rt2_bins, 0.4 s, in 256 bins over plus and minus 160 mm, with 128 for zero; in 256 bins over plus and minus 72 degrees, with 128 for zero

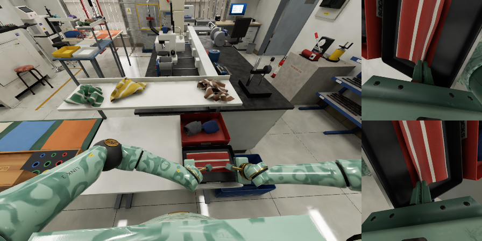R 347 -288 33, 46 11 -88, 89 -4 46, 2. L 349 -67 34, 46 -10 -88, -89 -2 -46, 2. Base. Head -3 48. Camera 112 -4 688, 67 -3 -74, -5 -100 0

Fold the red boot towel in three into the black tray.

0 126 128 127 128 128 128 255 127 128 126 128 128 128 255 128 128 128 128 128
